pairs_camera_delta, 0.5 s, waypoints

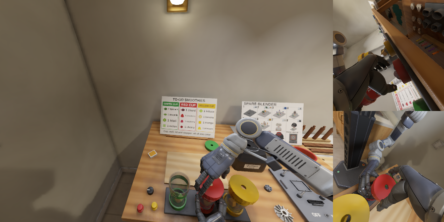R 170 267 413, 0 87 49, -91 21 -37, 96, tips 16 -12 123, 24 106 124, 6 106 125, -10 40 66, -21 39 59. L 168 365 464, 8 -34 94, -100 -4 7, 57, tips 15 -10 125, 22 -81 125, 5 -83 125, -13 -84 121, -27 -85 109. Base. Camera 615, 0 -87 -50

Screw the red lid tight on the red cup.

R: position x=+0 y=+12 z=+7 rotation rx=+0.1 ry=-12.9 rz=-7.5 grip=-20 thumb thumb_x=-1 thumb_y=+14 thumb_z=+3 index index_x=+0 index_y=-13 index_z=+1 middle middle_x=+0 middle_y=-11 middle_z=+0 ring ring_x=+0 ring_y=+0 ring_z=+0 little little_x=+0 little_y=+0 little_z=+0 | L: position x=+0 y=+0 z=+0 rotation rx=-0.1 ry=+0.0 rz=+0.0 grip=-15 thumb thumb_x=+5 thumb_y=-61 thumb_z=-27 index index_x=-2 index_y=+36 index_z=-10 middle middle_x=-1 middle_y=+20 middle_z=-5 ring ring_x=+0 ring_y=+10 ring_z=-1 little little_x=-2 little_y=+3 little_z=+1 | base forward=+0 left=+0 turn_left=+0.0
